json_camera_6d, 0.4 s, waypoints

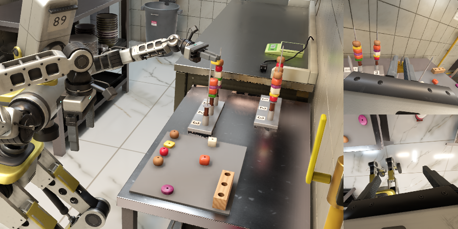R -230 50 1042, -5 89 46, -14 45 -88, 110. L 178 -228 1632, 79 37 -49, -61 35 -71, 16. Base. Camera 812, 5 -89 -46
{"right": {"position": [-0.230, 0.050, 1.042], "rotation": [0.990, 0.103, -0.100, -0.136, 0.453, -0.881], "gripper": 0.110}, "left": {"position": [0.178, -0.228, 1.632], "rotation": [0.096, -0.860, -0.501, -0.611, 0.347, -0.712], "gripper": 0.016}, "base": [0.000, 0.000, 0.000]}

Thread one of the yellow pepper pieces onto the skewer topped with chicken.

{"right": {"position": [-0.228, 0.050, 1.043], "rotation": [0.990, 0.105, -0.099, -0.136, 0.452, -0.882], "gripper": 0.110}, "left": {"position": [0.176, -0.164, 1.664], "rotation": [0.128, -0.847, -0.516, -0.615, 0.340, -0.711], "gripper": 0.016}, "base": [0.000, 0.000, 0.000]}
